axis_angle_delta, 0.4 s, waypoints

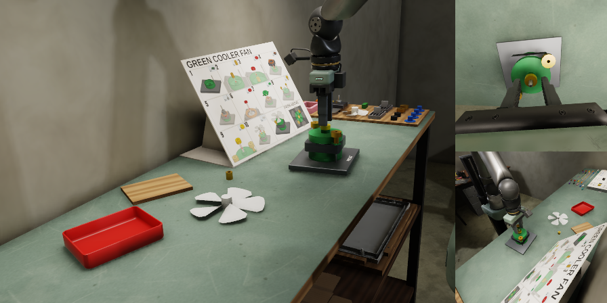R 462 -149 114, -1 0 -100, 12 -99 0, 36. Base. Camera 79 846 404, 53 -78 -33, -84 -54 -7

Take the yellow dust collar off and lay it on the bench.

position: -0.1 0.0 -1.3; rotation: -0.46 -0.82 0.33 0.1
base: 0.0 0.0 0.0
